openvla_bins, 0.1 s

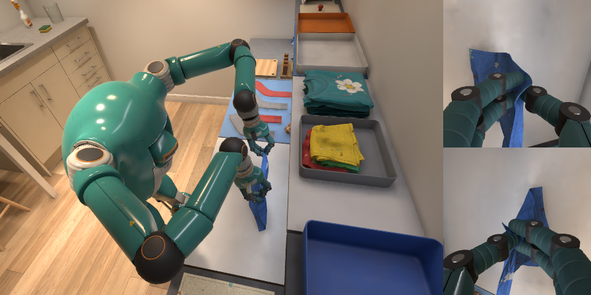R 121 156 796, 39 63 67, -92 31 24, 0, tips 0 -5 144, 12 -1 146, -12 4 146. L 160 17 930, 37 69 61, 90 -13 -41, 0, tips 0 6 145, 12 -1 146, -12 -1 147. Base. Camera 877, -7 -70 -71

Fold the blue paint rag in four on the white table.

134 132 130 128 130 126 1 128 128 128 128 128 128 128 128 128 134 131 130 127 129 126 1 128 128 128 128 128 128 128 128 128 128 128 128
